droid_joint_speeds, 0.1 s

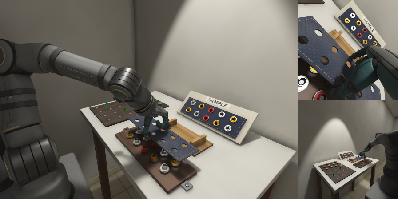R joints -96 30 -136 128 56 53 -65, 393 -104 58, 2 0 -100, 100 -1 2, 52, tips 13 -2 103, 13 89 104, 6 37 57. Torso joints 380. Base. Camera 106 -458 359, 54 75 -38, 81 -58 0

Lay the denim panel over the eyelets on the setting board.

[0.26, 0.25, 0.07, 0.30, 0.31, 0.14, -0.39, 0.53, 0.000, 0.000, 0.000, 0.000, 0.000, 0.000, 0.000, 0.000, 0.000, -0.001, 0.000, 0.000, 0.00]
